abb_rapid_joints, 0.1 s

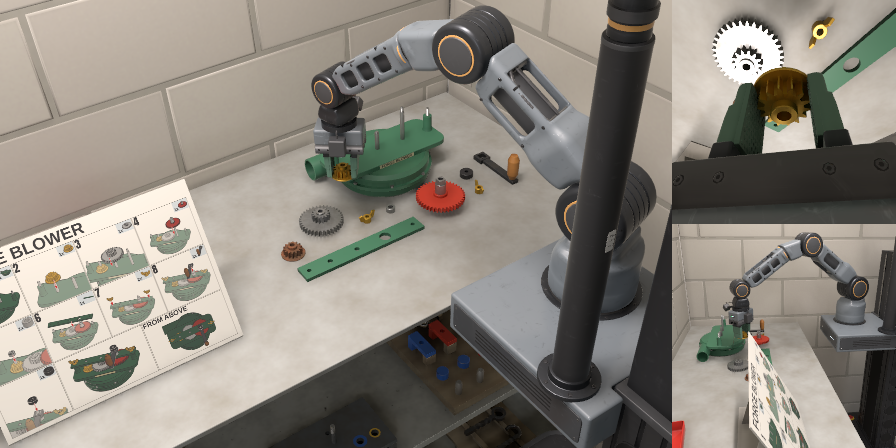R joints -17 45 79 0 56 57, 583 155 134, 0 0 -100, -64 -77 0, 38. Torso joints 583. Base. Camera -552 787 1015, 69 -37 -62, -52 -85 -7
MoveAbsJ [-16.6,45.1,79.3,-0.1,55.5,56.6], vmax, fine, tool0;
g_MoveTo 38.0;
Set_torso [583.1];
Set_base [0.0,0.0,0.0];

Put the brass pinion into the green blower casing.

MoveAbsJ [-12.3,49.7,68.9,0.0,61.3,61.8], vmax, fine, tool0;
g_MoveTo 28.4;
